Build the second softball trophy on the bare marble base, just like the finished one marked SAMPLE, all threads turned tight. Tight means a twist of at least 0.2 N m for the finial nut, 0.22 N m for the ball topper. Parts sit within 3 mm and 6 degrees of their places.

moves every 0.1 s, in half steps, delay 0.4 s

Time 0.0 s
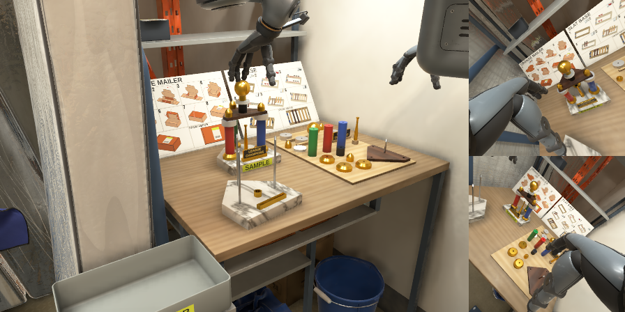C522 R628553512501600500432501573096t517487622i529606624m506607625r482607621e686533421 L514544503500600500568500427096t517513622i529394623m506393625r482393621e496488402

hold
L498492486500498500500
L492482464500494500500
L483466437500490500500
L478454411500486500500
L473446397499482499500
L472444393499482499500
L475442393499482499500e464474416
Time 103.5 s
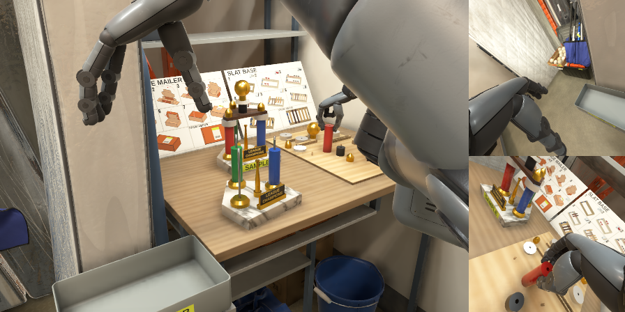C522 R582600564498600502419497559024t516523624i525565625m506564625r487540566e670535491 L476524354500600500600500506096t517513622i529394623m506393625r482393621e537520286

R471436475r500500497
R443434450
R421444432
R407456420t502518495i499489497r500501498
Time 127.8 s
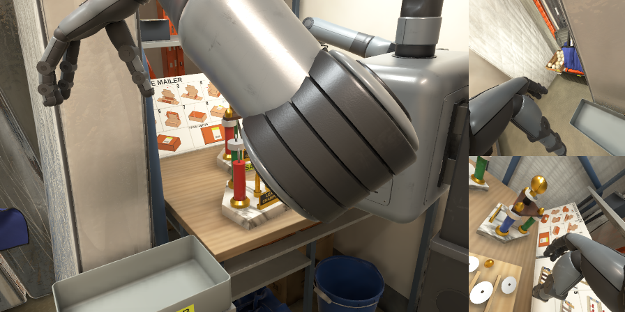C522 R549574599496599515401498485063t517507624i527586625m506586625r487540567e622538525 L454524376500600500600500506096t517513622i529394623m506393625r482393621e515520309

R500584500
R500550500
R500522497
hold
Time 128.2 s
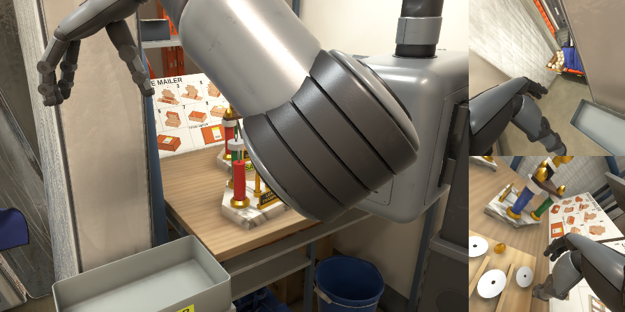C522 R550602600496599515401498485063t517507624i527586625m506586625r487540567e620548524 L454524376500600500600500506096t517513622i529394623m506393625r482393621e515520309

hold
hold
R499518501t500501500m500499499
R499536501t500506500i500498500m500497499r500500499
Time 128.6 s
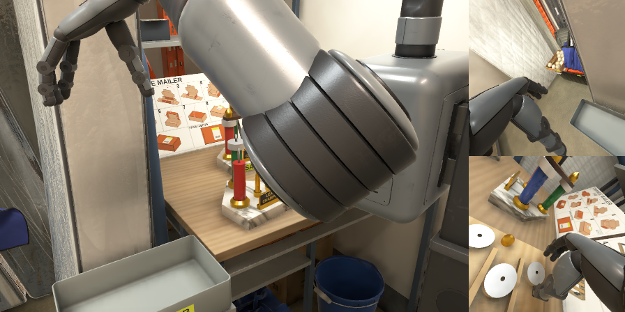C522 R550611600496599516401498485063t517507624i527586625m506586625r487540567e619553524 L454524376500600500600500506096t517513622i529394623m506393625r482393621e515520309

R500544500t500502500i500499500m500498500r500500501
R501536501t500504500i500498500m500497500r500500499
R500522500t500510499i500494499m500494499r500500498
Rt500499500i500499500m500501500r500500501
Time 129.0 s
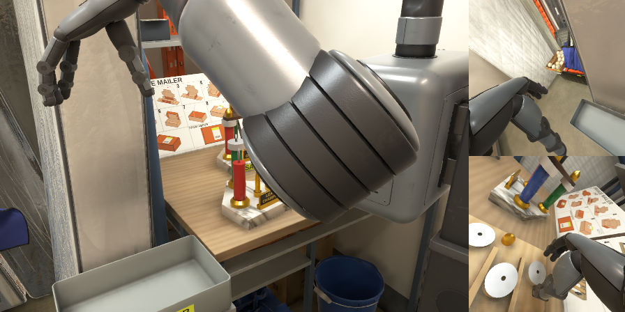C522 R550614600496599516401499485063t517507624i527586625m506586625r487540567e618554524 L454524376500600500600500506096t517513622i529394623m506393625r482393621e515520309

Rm500502500r500500501
hold
Rt500503500i500497500m500497500
Ri500495500m500495500
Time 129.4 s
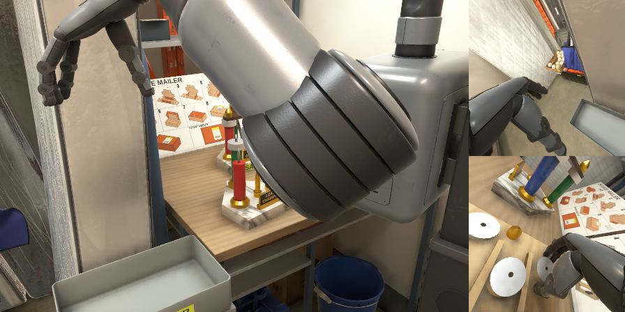C522 R550620600496599516401499485050t517515623i527582624m506581624r487540565e616557523 L454524376500600500600500506096t517513622i529394623m506393625r482393621e515520309

Rm500495500
Rt500504500i500495500m500495500
Rt500504500i500495500m500495500
Ri500495500m500495500
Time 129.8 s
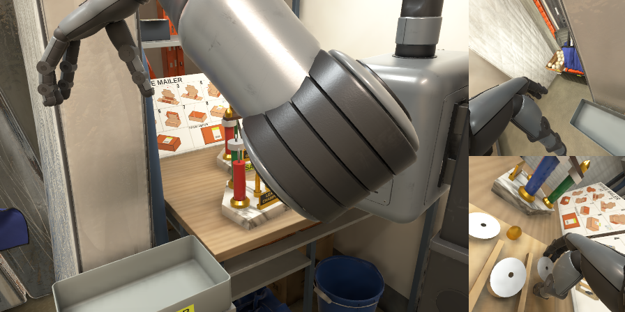C522 R550620600496599516401499485054t517512624i527582625m506582624r487540567e616557523 L454524376500600500600500506096t517513622i529394623m506393625r482393621e515520309

Rt500499500i500499500m500495500
Rt500503500i500498500m500499500
Rt500511498i500495499m500497499r500500498
Rt501519497i499492499m500494498r500500497
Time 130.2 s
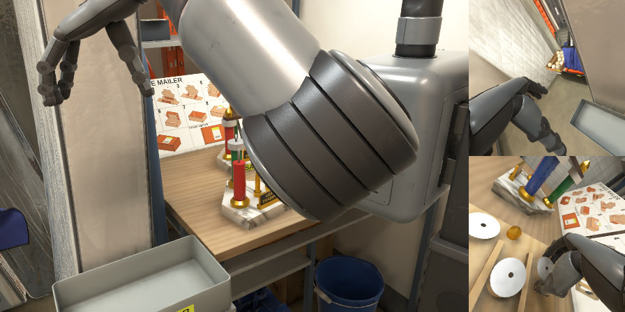C522 R550620600496599516401499485044t517516624i526577625m506576625r487540567e616557523 L454524376500600500600500506096t517513622i529394623m506393625r482393621e515520309

R500496500t501520496i499491498m500492497
R500474500t502519496i499489498m500490497r500500497
R500448500r500500497
R501414499e522460507
R501390499m500491498r500500497e522450507
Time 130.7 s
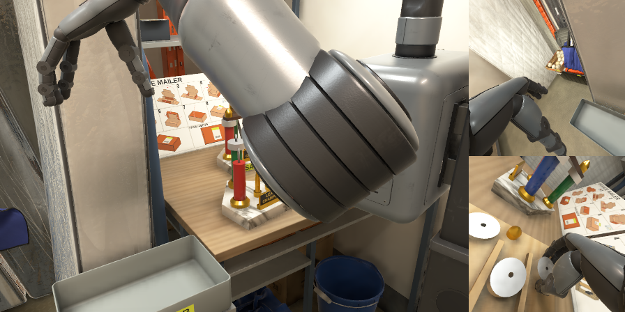C522 R550620600496599516401499485042t517517623i526576625m506575625r487540565e616557523 L454524376500600500600500506096t517513622i529394623m506393625r482393621e515520309

R500374500e515450505
R499374499e505454506
R498382491r500501497e508454503
R494392481500502500500e514460501
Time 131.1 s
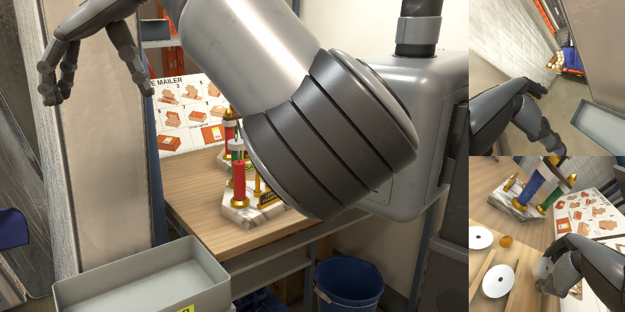C522 R550606600496599516401499485041t517517623i526575625m506574624r487540561e619552524 L454524376500600500600500506096t517513622i529394623m506393625r482393621e515520309

R486412461500506500500e528468495
R480434440499508501500e546470488
R472460417499512501500r500502499
R465478397499514499500
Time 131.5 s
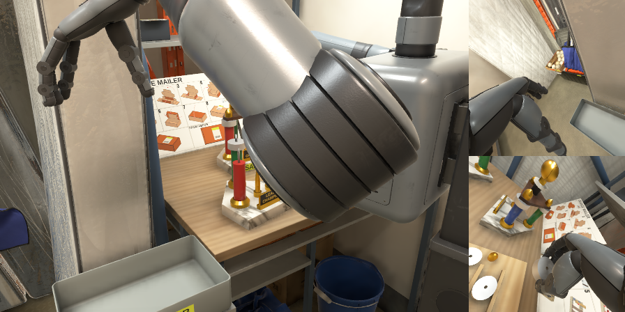C522 R549583599496599516401498485041t517517623i526575625m506574624r487541559e622542525 L454524376500600500600500506096t517513622i529394623m506393625r482393621e515520309

R459490385499514499500
R457492379499514501500
R457494377499516501500
R458494378499516501500
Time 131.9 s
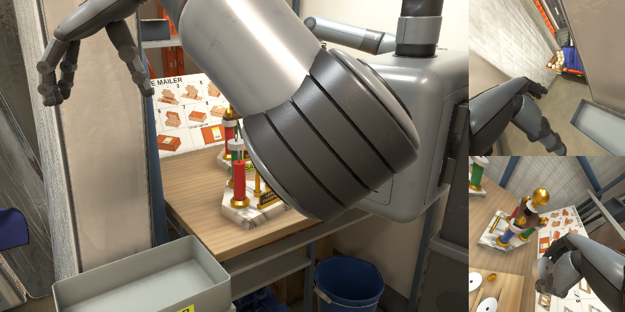C522 R545568587497599516400498491041t517517623i526575625m506574624r487542557e631535522 L454524376500600500600500506096t517513622i529394623m506393625r482393621e515520309

R458496378499516501500
R457494379497516500500
R458494381497514500500
R457494382500514500500e464506517
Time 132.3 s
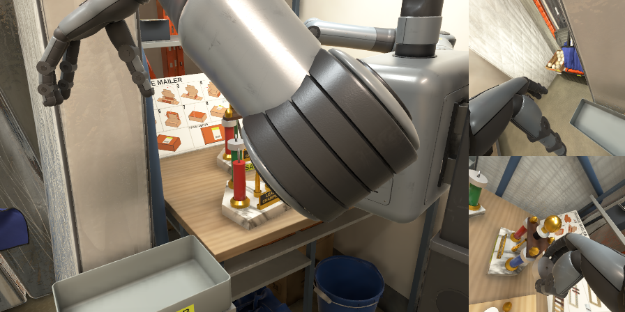C522 R535565559499599517400498504041t517517623i526575625m506574624r486543556e640530518 L454524376500600500600500506096t517513622i529394623m506393625r482393621e515520309

R457494379500516500500e448514523
R458494381499516501500e431522526
R459494382497516500500e411524525
R458494381499516499500e393516523
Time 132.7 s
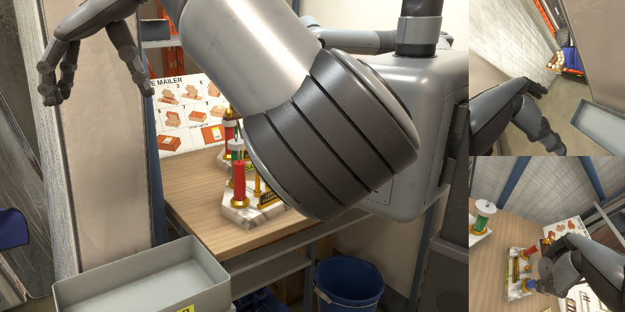C522 R525564532501599516401498515041t517517623i526575625m506574624r486543556e639530519 L454524376500600500600500506096t517513622i529394623m506393625r482393621e515520309

R457494382500516500500
R455492381500516500500
R458494381500514500500
R459498385500514500500
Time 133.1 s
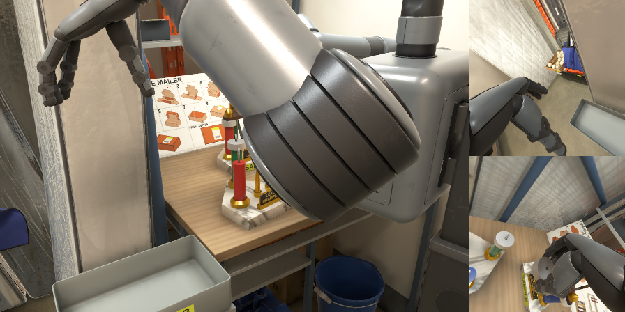C522 R517563510502599516403498526041t517517623i526575625m506574624r486543556e624534524 L454524376500600500600500506096t517513622i529394623m506393625r482393621e515520309

R467518405499512501500
R476538430499510501500
R489548461
R496546487e487510495
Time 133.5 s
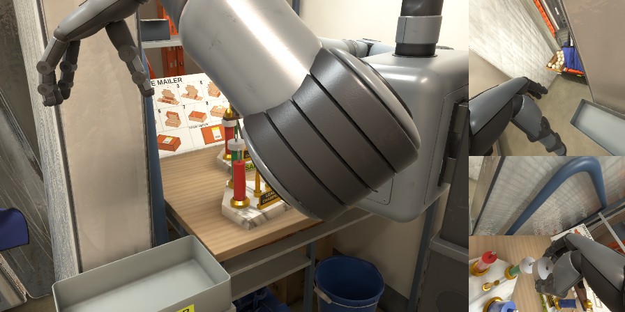C522 R506562481505599515408498538041t517517623i526575625m506574624r486543556e596535525 L454524376500600500600500507096t517513622i529394623m506393625r482393621e515520309

R500530497e500506500
R500510500500500500500
hold
hold
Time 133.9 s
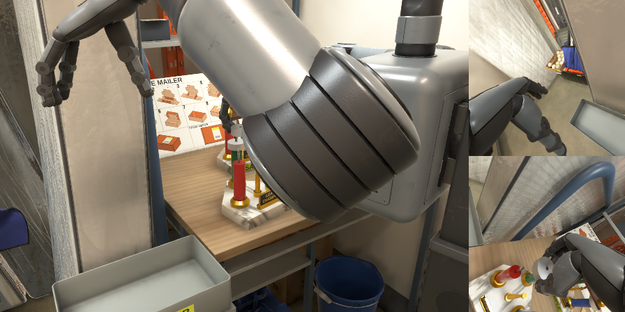C522 R502568468505599515410498544041t517517623i526575625m506574624r486543556e579537520 L454524376500600500600500507096t517513622i529394623m506393625r482393621e515520309

R498502486
R495504472500500503500
R493506466
R493506469501500501500
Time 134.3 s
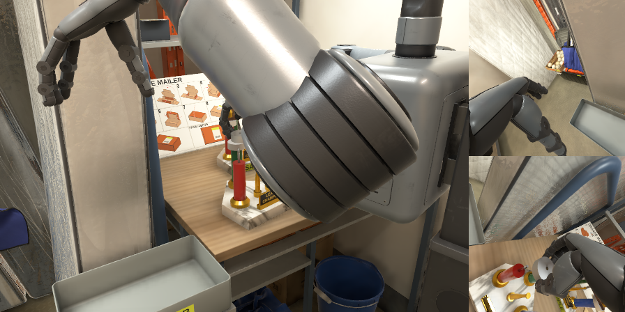C522 R502572467505599515410498544041t517517623i526575625m506574624r486543556e579538520 L454524376500600500600500506096t517513622i529394623m506393625r482393621e515520309

R496508481
R500510494
R501510501
R501510501t503519497m500490497
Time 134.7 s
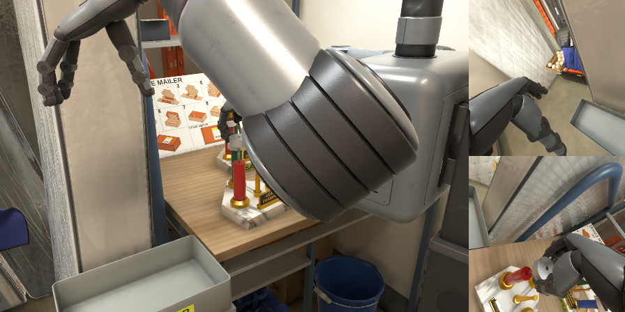C522 R501573463504599515410497544041t517517623i526575625m506574624r486543556e574538518 L454524376500600500600500506096t517513622i529394623m506393625r482393621e515520309

R500506500
hold
hold
hold
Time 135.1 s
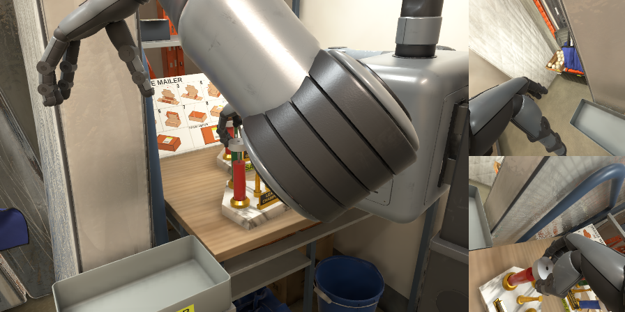C522 R500575460504599515410497544041t517517623i526575625m506574624r486543556e572539517 L454524376500600500600500506096t517513622i529394623m506393625r482393621e515520309

R500524500
R500546500
R500544500
R500528500
R501514499
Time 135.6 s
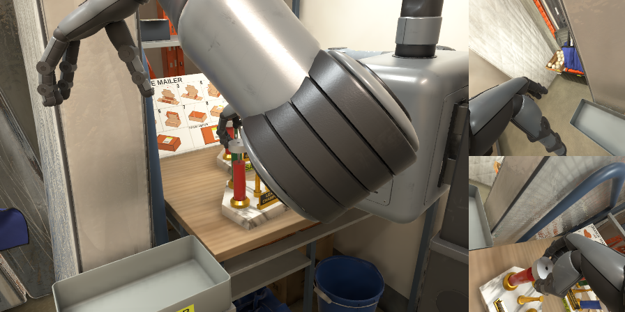C522 R500576460504599515410497544041t518517624i526575625m506574624r486543556e572539517 L454524376500600500600500506096t517513622i529394623m506393625r482393621e515520309

hold
hold
Rt500510499i500495499m500495499
R500500500t500499500i500499500m500499500
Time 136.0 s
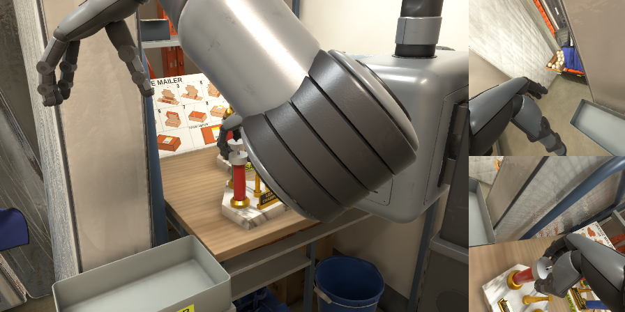C522 R500584460504599515410497544041t518517624i526575625m506574624r486543556e573543517 L454524376500600500600500506096t517513622i529394623m506393625r482393621e515520309

Ri500501500m500501500
Rt500499500i500502500m500502500
Rt500499500i500502500m500502500
Rt500498500i500503500m500503500
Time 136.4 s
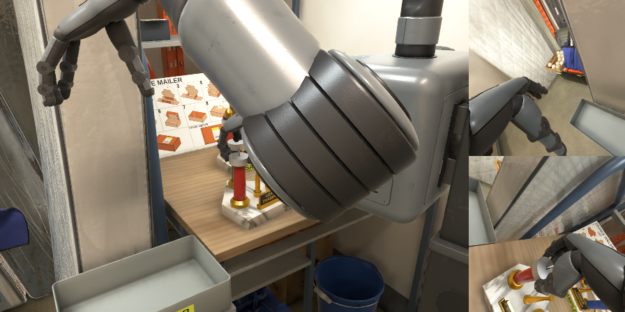C522 R500585460504599515410497544042t518517624i526576625m506574624r486543556e573543517 L454524376500600500600500506096t517513622i529394623m506393625r482393621e515520309

Rt500492500i501508500m500509500r500498504
Rt500492500i501508500m500509500r500497506
Rm500507500r500498507
Rt499498500r500499506
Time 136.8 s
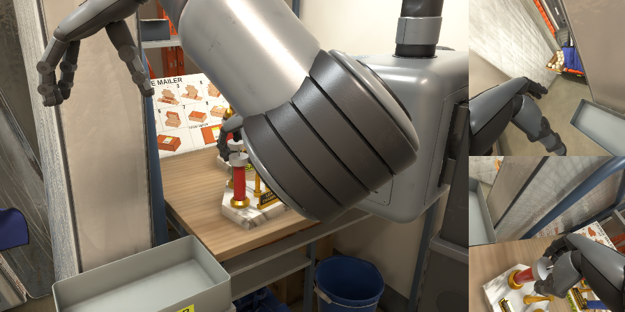C522 R500585460504599515410497544046t518515624i526578625m506577625r486543556e573543517 L454524376500600500600500506096t517513622i529394623m506393625r482393621e515520309

Rr500500504
Rr500500503
hold
hold
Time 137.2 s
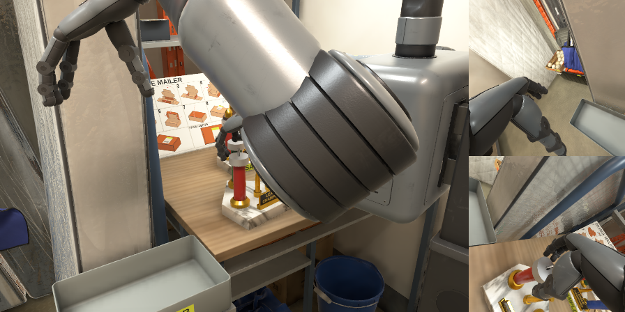C522 R500585460504599515410497544062t517507624i527586625m506586625r487540563e573543517 L454524376500600500600500506096t517513622i529394623m506393625r482393621e515520309

R501490501
R501472501
R500450500e493470498
R500430500
R500428500
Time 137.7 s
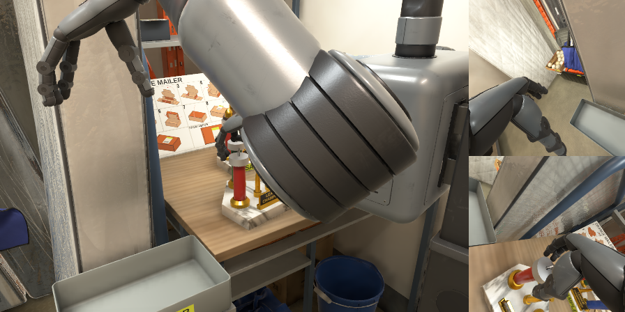C522 R500585460504599515410497544063t517507624i527586625m506586625r487540566e573543517 L454524376500600500600500506096t517513622i529394623m506393625r482393621e515520309

R500444500
R500466500
R500484500
hold
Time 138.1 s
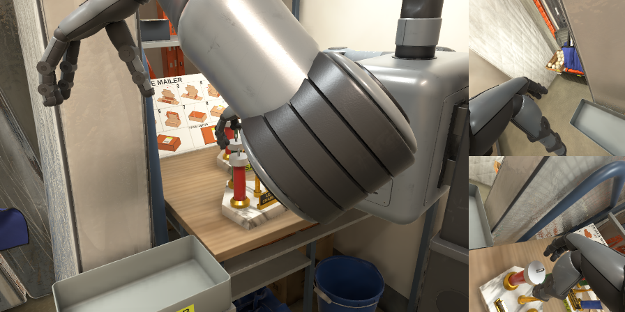C522 R500575460504599515410497544063t517507624i527586625m506586625r487540566e572538517 L454524376500600500600500507096t517513622i529394623m506393625r482393621e515520309

hold
hold
B500500505
B499500518
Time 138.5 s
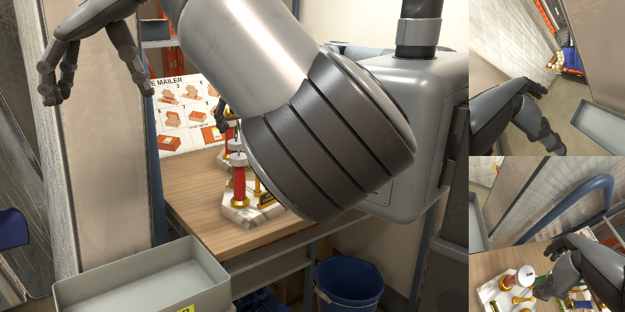C522 R500566460504599515410497544063t517507624i527586625m506586625r487540566e572535517 L454524376500600500600500506096t517513622i529394623m506393625r482393621e515520309

B498500532
R499500496 L500500494 B498500536
B499500525
L500500500
R503500506
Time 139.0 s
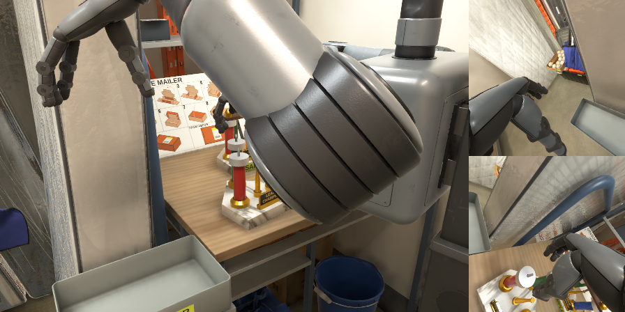C522 R499566459504599515409497542063t517507624i527586625m506586625r487540566e570535516 L455524374500600500600500508096t517513622i529394623m506393625r482393621e516520308

hold
hold
hold
L500500497
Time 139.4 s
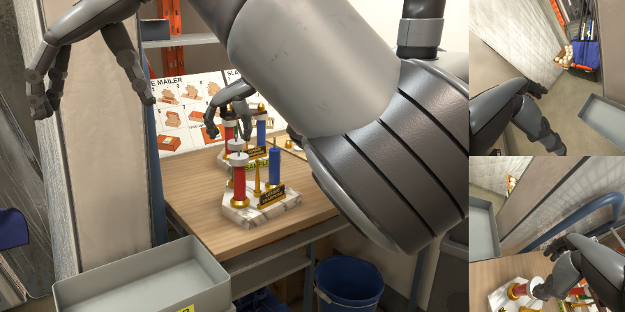C522 R495566450502599516406497535063t517507624i527586625m506586625r487540566e561535514 L458524362500600501599500516096t517513622i529394623m506393625r482393621e525520302

hold
hold
hold
hold
